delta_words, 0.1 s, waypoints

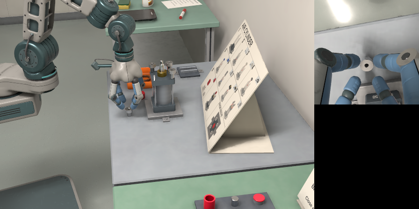R -125 709 1236, 0 100 0, 74 0 67, 35, tips 0 -27 157, 27 0 157, 0 27 158, -27 0 158. Base. Camera 767, -2 51 86, 100 4 0

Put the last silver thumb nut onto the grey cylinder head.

R down 18 tipaway 0 close 1i500500500m500500500r500500500
